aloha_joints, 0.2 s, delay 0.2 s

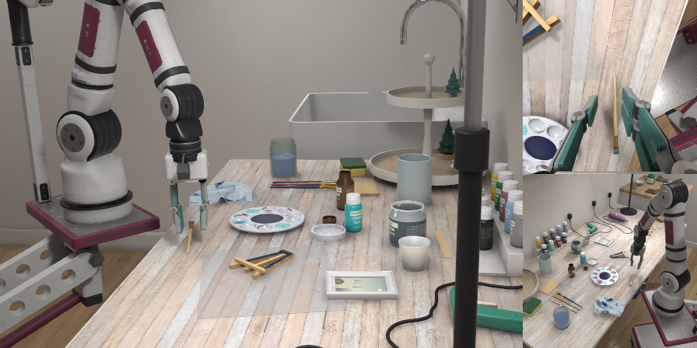R joints 60 12 -17 139 7 29 -139, 418 -315 58, 0 -1 -100, -83 56 0, 36. Torso joints 273. Camera -220 -1530 532, 54 80 -27, 82 -57 -4
[1.039, 0.213, -0.304, 2.422, 0.125, 0.510, -2.426, 0.30, 0.273]

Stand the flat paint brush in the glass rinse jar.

[1.030, 0.213, -0.283, 2.495, 0.137, 0.441, -2.437, 0.30, 0.273]
